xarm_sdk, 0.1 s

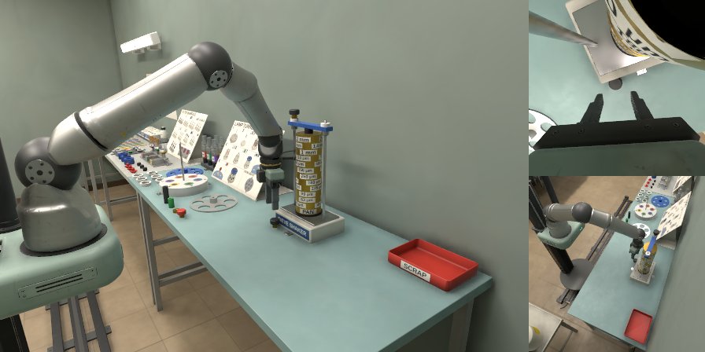R 620 69 88, 0 0 -100, -26 -97 0, 50. Base. Camera 44 -810 500, 51 81 -29, 84 -54 -3
arm.set_servo_cartesian([619.7, 68.9, 87.6, 179.9, 0.1, -14.9])
arm.set_gripper_position(383)
base.move(0.0, 0.0, 0.0)

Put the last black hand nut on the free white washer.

arm.set_servo_cartesian([621.9, 68.8, 68.5, 179.9, 0.1, -6.4])
arm.set_gripper_position(406)
